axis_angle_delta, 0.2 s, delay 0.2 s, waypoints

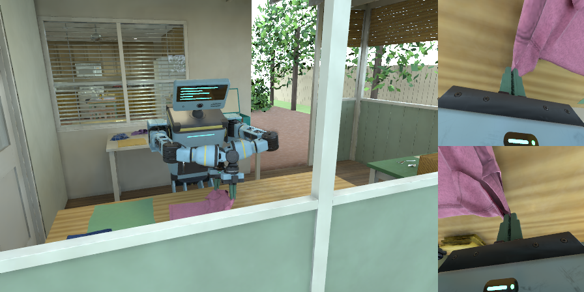R 559 45 903, 23 -7 -97, 4 100 -7, 3. L 328 36 859, 0 -11 -99, 1 -99 11, 3. Base. Camera 1818 -474 1547, -91 32 -26, 34 94 -2

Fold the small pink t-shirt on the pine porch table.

right position: 0.3 2.0 -2.4; rotation: -0.90 -0.28 -0.32 2.9; gripper: 0.4
left position: -0.4 0.9 -1.2; rotation: -0.67 0.04 0.74 2.7; gripper: 0.2
base: 0.0 0.0 0.0
